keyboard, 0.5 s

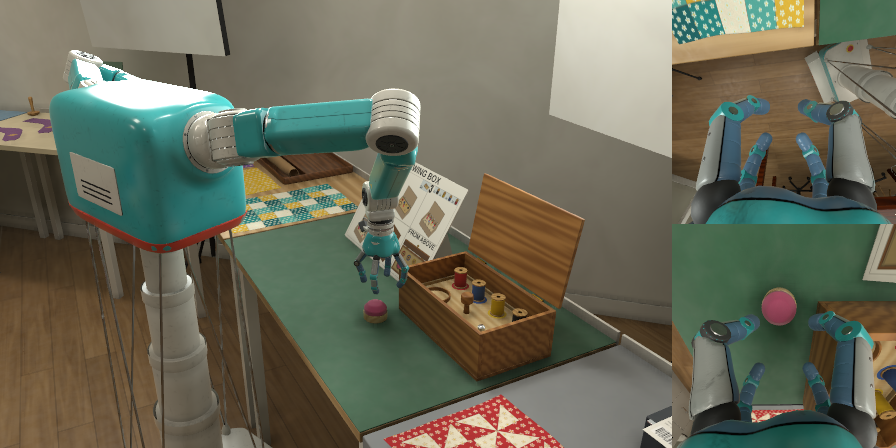R 83 715 1295, 1 100 0, 94 -1 -35, 71, tips 0 -43 123, 43 0 123, 0 42 123, -43 0 123. L -476 626 1836, 1 100 0, 89 -1 -46, 45, tips 0 29 123, 29 0 123, 0 -29 123, -30 0 123. Base. Camera 825, -1 40 92, 100 3 0

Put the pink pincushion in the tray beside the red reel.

R> a10 f13 w10 x1
